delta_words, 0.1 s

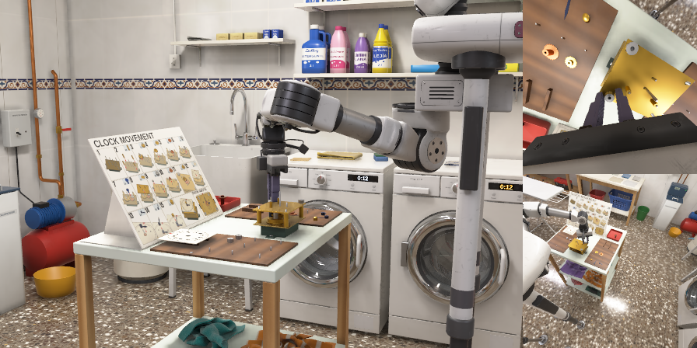R 33 322 1622, 0 100 0, 29 0 -96, 21. Base. Camera 403, 0 16 99, 100 0 0

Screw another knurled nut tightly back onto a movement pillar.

R right 0 ccw 31 B500500500
